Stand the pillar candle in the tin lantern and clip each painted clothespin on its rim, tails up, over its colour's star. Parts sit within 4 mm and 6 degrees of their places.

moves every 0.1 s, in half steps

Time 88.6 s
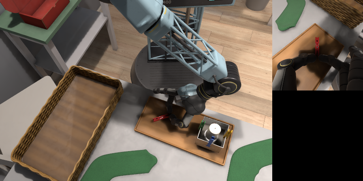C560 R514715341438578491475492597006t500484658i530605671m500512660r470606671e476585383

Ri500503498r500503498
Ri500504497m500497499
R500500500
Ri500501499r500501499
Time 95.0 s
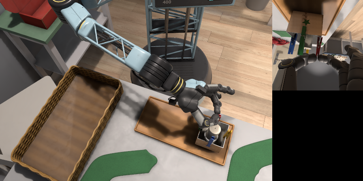C560 R554691329576556467536505593001t500486658i530595676m500510659r470595676e419648432

hold
Rt500506496m500493497r500499500
Rt500502498m500497499
Rt500499500m500500499r500501500
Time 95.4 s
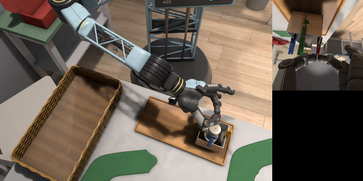C560 R554691329576556467536505593001t500486658i530595676m500510659r470595677e419648432

Rm500500499r500501500
Rt500499500m500500499
Rt500498500m500500499
Rt500497500i500502499m500502499r500502499
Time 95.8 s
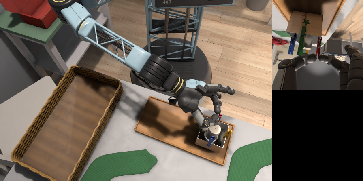C560 R554691329576556467536505593005t500485658i530595676m500513660r470596676e419648432

Rt500495500i500508496m500505499r500508496
Ri500515492m500506500r500516491
Ri500517490m500504501r500516490
Ri500518488r500515490
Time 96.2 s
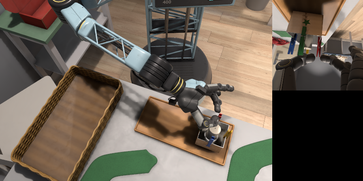C560 R554691329576556467536505593014t500480658i530605671m500518659r470606671e419648432

Ri500515489r500513490
Ri500511492r500511491
hold
hold
